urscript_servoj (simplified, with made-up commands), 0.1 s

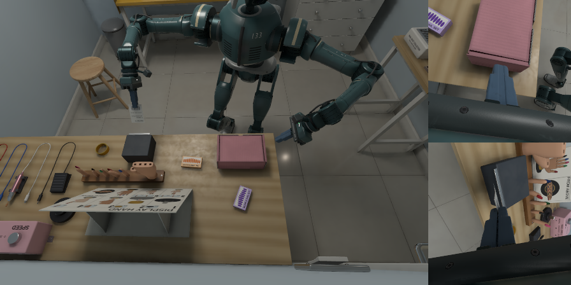R joints 83 80 -72 107 -94 61 -81, 522 -366 176, 61 22 -76, 72 25 65, 0. L joints 79 74 -73 103 -64 66 -49, 476 268 146, 24 -61 -75, -95 -31 -5, 0. Torso joints 265. Base. Camera 958 212 892, -45 -22 -87, -35 94 -5
right: servoj([1.4543, 1.3892, -1.2625, 1.8743, -1.6403, 1.0652, -1.4066])
right: rq_move(254)
left: servoj([1.3869, 1.2862, -1.2815, 1.7944, -1.1126, 1.1448, -0.8484])
left: rq_move(255)
set_torso([0.265])
set_base([0.000, 0.000, 0.0000])

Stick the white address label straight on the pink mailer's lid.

right: servoj([1.4542, 1.3372, -1.2599, 1.9389, -1.7151, 1.0856, -1.2788])
right: rq_move(255)
left: servoj([1.3868, 1.2863, -1.2816, 1.7940, -1.1123, 1.1447, -0.8492])
set_base([0.000, 0.000, 0.0001])
